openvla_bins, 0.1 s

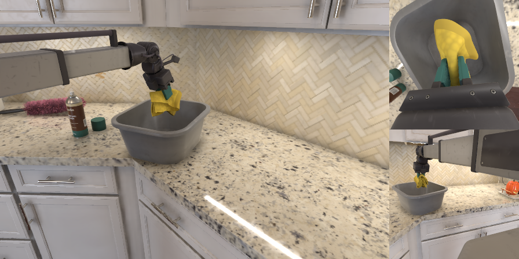R -113 -138 955, 25 67 70, 82 23 -52, 19. Camera 1413, 0 -91 -42

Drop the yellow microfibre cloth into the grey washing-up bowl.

127 128 129 128 128 128 28
